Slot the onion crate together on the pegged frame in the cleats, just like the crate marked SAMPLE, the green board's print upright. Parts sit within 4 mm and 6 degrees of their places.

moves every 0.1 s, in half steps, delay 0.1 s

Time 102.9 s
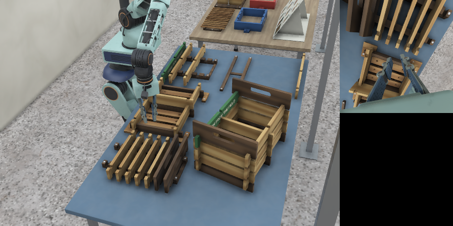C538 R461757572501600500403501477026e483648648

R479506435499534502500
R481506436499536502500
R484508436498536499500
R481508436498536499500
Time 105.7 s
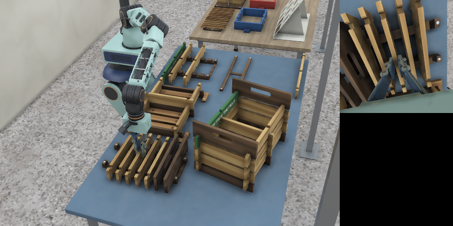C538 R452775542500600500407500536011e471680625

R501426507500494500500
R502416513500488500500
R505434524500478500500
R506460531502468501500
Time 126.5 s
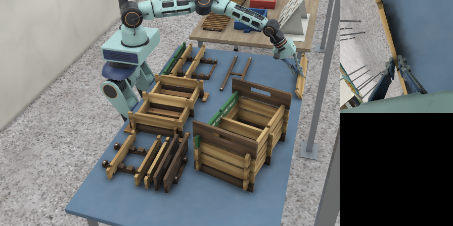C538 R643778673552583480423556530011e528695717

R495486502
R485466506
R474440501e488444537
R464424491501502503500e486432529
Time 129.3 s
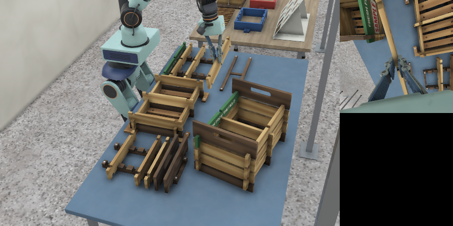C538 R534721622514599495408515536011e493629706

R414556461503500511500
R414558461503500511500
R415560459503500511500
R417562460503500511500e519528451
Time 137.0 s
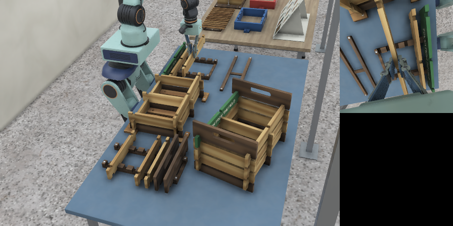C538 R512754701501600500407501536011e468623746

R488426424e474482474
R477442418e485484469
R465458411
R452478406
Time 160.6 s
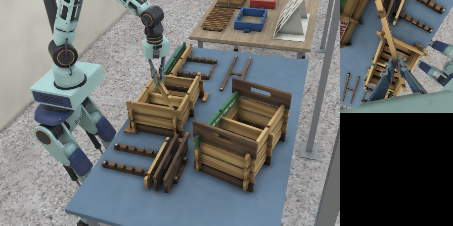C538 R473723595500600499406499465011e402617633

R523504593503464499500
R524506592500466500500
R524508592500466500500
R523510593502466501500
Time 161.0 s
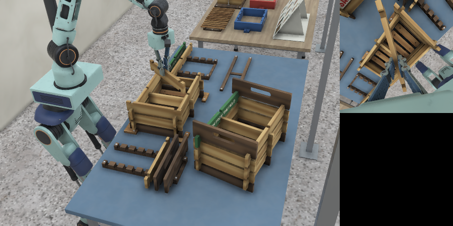C538 R478724616500600499419499441011e401617638

R523510593501464498500
R523514593501464498500
R523518593500464500500
R523528593502466501500
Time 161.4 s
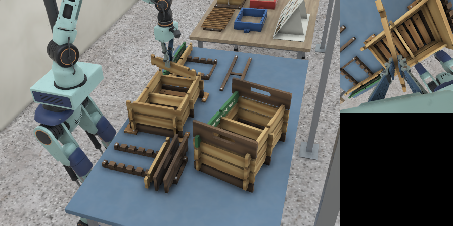C538 R483726636500600499438500422011e403619644

R522540588501468498500
R519552573501472498500e528526539
R515562554501480498500
R509552533501488498500
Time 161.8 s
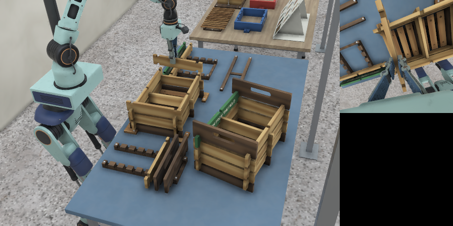C538 R488735655500600499459499409011e410624652

R503524511
hold
R498498499502500501500
hold
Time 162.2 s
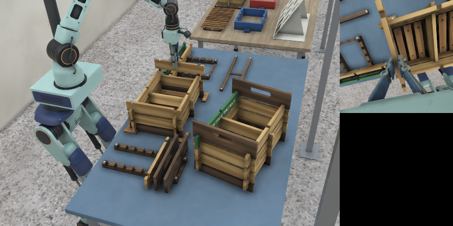C538 R489742659501600500464500407011e413627655

hold
R494502506497500501500
R491506511497498501500
R493514508
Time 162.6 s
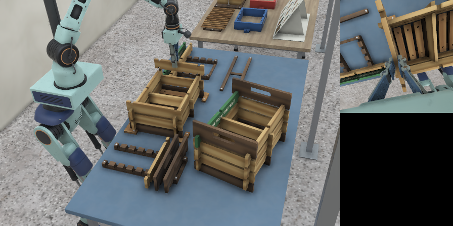C538 R488742660500600500464500407011e413627655

R497522501
R500522500
R500520500
R500518500
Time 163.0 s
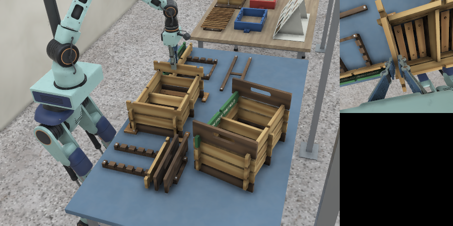C538 R487747661499600499465499406011e414628656

R500518500
hold
R500502500
hold
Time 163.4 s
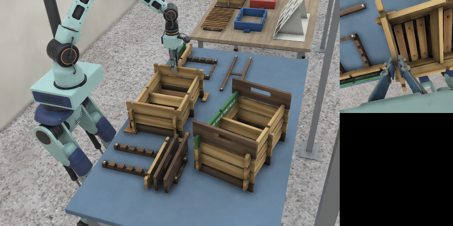C538 R487750661499600499465499406011e415630657

hold
R500502500500500500510
R500502500500500500508
hold
hold
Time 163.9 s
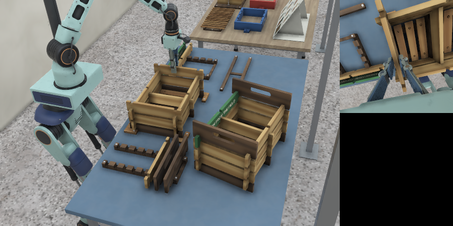C538 R487750661500600499465499406020e415630657

R500486500
R500464500
R497446489500504500500
R495440468500512500500
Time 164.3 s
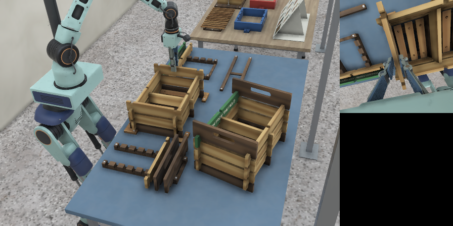C538 R487746661499600499465499406019e414628656

R492452441500522500500
R487476417500530500500
R487492405500534500500
R486498403499536502500e498494478
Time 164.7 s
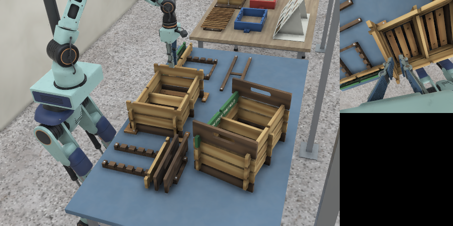C538 R486737649500600499451499413019e409623650

R486500403499534502500e501496482
R485500404500534500500e503496479
R484500402500536500500
R485500404500534500500
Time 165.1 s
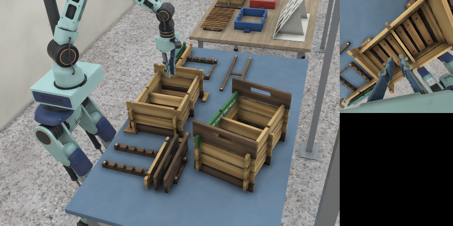C538 R483736627499600500429499429019e409622644

R485502404500534500500
R485500404498536499500
R485500404497536501500
R486500403500534500500
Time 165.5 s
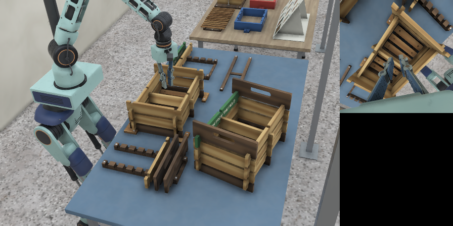C538 R480736606500600500413500451019e411622638

R488502404500534500500
R485502404498534499500e530514480
R485506404498536499500
R486510403498536499500
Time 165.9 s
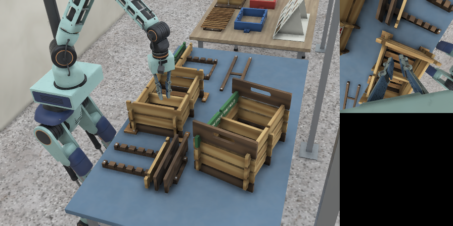C538 R477737585500600500403500475019e417624633

R486520403498534499500
R486534407498532499500
R487546412500532500500
R489552413500532500500
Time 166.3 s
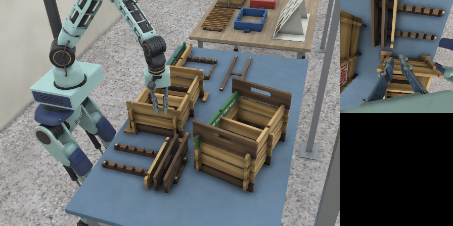C538 R474741563500600500400500502019e426630624

R488556415498530499500
R487558417497530498500e544552451
R488560427498526499500
R491562442498520499500
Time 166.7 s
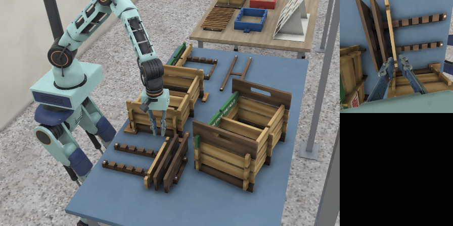C538 R471754545500600501403500525019e436640613

R496548463498514499500
R498522487
R499504497
hold
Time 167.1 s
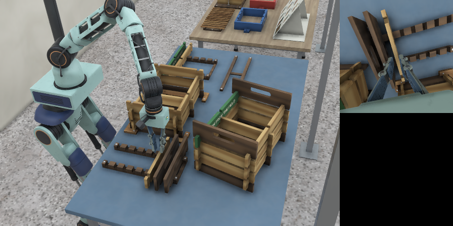C538 R470764536500600501407500536019e441648605

hold
hold
R500528500
R500556500
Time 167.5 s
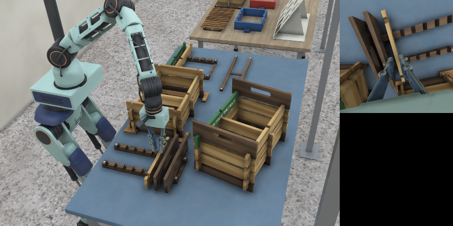C538 R470764536500600500407500536019e441648605

R500558500
R500540500
R500522500
hold
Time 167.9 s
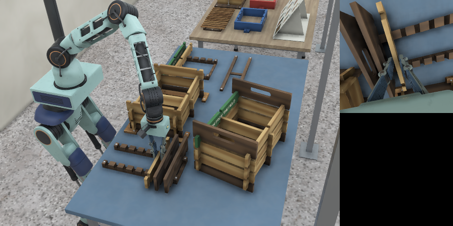C538 R470775536500600500407500536019e443653603

hold
hold
R500500500500500500481
hold
hold
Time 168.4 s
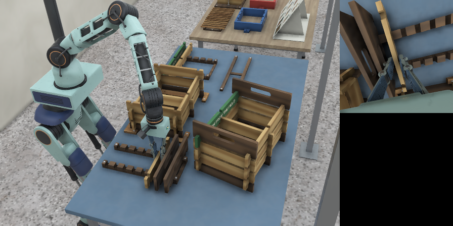C538 R470776536500600500407500536019e444654602

hold
hold
hold
R502486501
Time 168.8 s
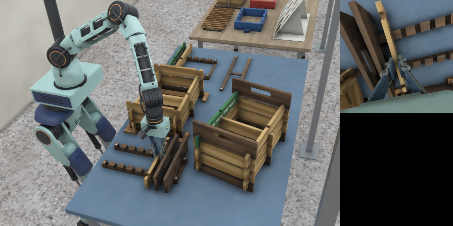C538 R470776536500600500407500536011e444654602

R502464501
R500436504500498500500
R499414506500496500500e477458528
R500400516500492500500
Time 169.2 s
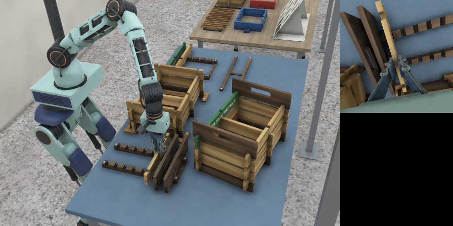C538 R470768536500600500406500535011e441649604

R500400528499488502500
R501400535501484503500
R502402538502480501500
R504402537502478501500
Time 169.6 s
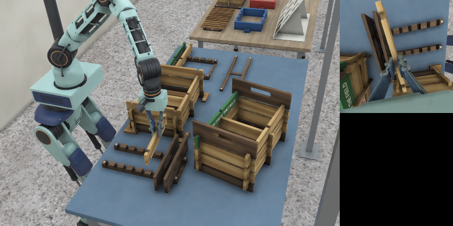C538 R470746542500600499404500527011e433638613

R502402540502478501500
R503418548502476501500
R503444559502470501500e460468535
R507470566499466502500
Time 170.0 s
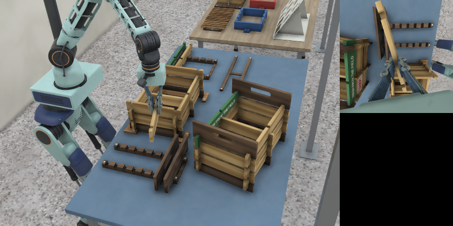C538 R471725551500600500400500509011e422627619

R507490568499464502500
R505500569502464501500
R506502567502462501500
R506500567502464501500
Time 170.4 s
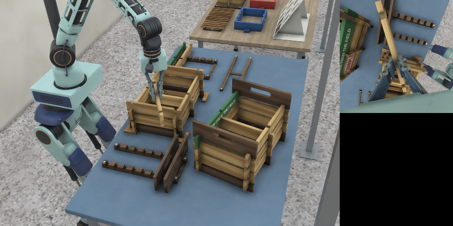C538 R472721566500600499402500483011e414622626

R505500569502464501500
R506500567500464500500
R506500567500464500500
R505502569502464501500
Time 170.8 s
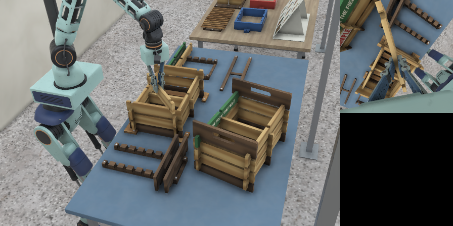C538 R473721581500600499410500456011e406618629

R506502567502464501500
R506506567502464501500
R505508569502464501500
R505516569500464500500
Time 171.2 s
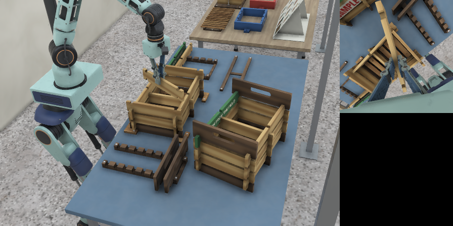C538 R474722596500600500426499433011e401616631

R506526567501464498500
R506538567501464498500e504506521
R506552567500464500500e516510525
R505562560500470500500
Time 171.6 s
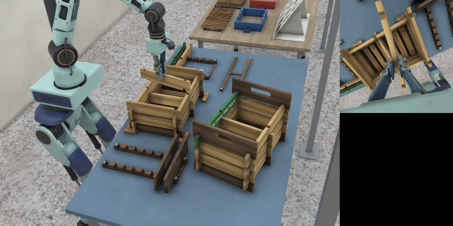C538 R475728611500600500448500415011e400616634

R504570541500478500500
R502558524501486498500
R501528510
hold
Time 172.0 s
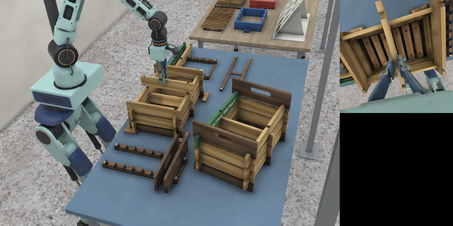C538 R476742621500600499464499407011e406619638

R498496499502500501500
hold
hold
R496502507
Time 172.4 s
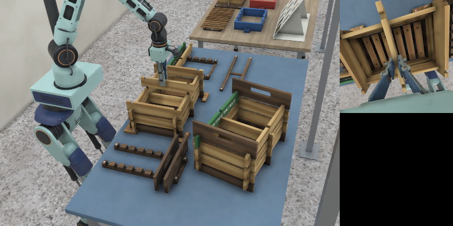C538 R475742621500600500465500406011e407620638

R495504513
R496512511
R498520503
R500522500
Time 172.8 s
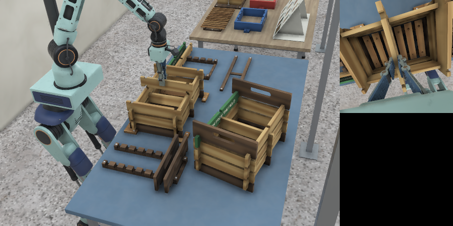C538 R474744623500600500464500407011e407620639

R500518500
R500518500
R500518500
R500510500
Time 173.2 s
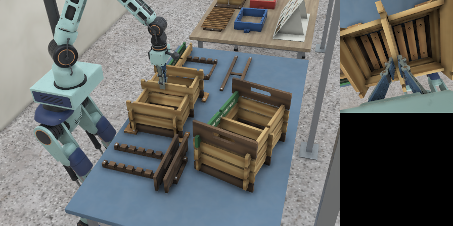C538 R474748623500600500464500407011e409621640

hold
hold
R500500500
R500500500500500500515
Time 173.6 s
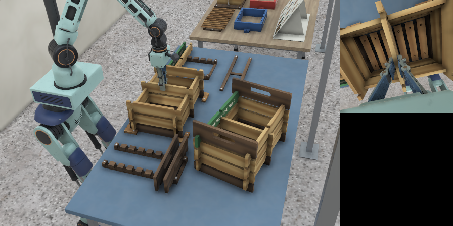C538 R474750623500600500464500407011e410622640

hold
hold
hold
R500496500
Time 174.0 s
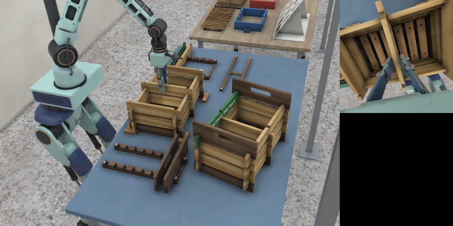C538 R474750623500600500464500407026e410622640

R500476500
R500454504500498500500
R502442524500490500500
R506446550500480500500
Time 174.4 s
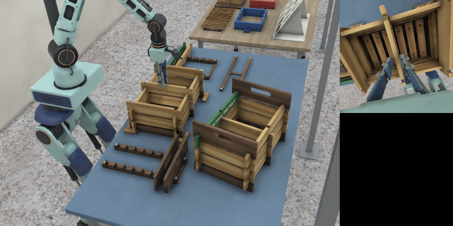C538 R474743624500600500466500406026e407620639

R512468573500470500500
R513490583500466500500
R513500588499464502500e506508531
R512500589499464502500
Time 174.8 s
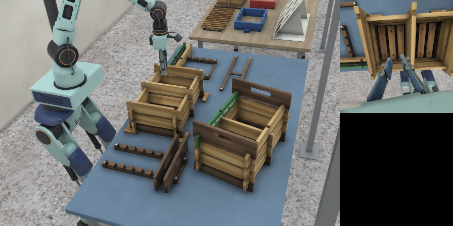C538 R477737640500600500488500401026e402618640

R513500590500464500500
R514502588501464498500
R513502590501462498500
R512504589500464500500
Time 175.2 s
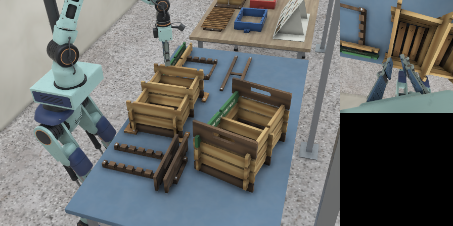C538 R479737660500600499516500401026e404621647

R512510589502464501500
R513518588502464501500
R513524588500464500500e522528542
R513528588501464498500
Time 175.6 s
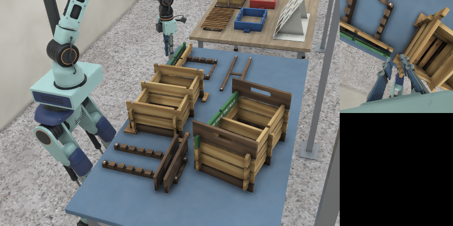C538 R482740679499600499542500409026e409625654

R512532589501464498500
R513532588500464500500
R513534590500464500500
R512534589501464498500
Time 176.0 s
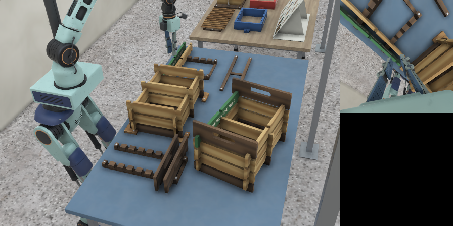C538 R484747699499600499566500425026e415633663

R512534589501464498500
R513534588501464498500
R513536588503464499500
R514538586503464499500e522564542
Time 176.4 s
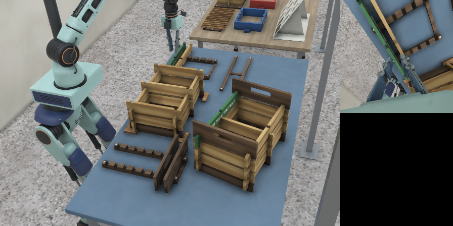C538 R487755718500600499584500446026e421644673

R510546572500470500500
R507550557501478498500
R506532531501488498500
hold
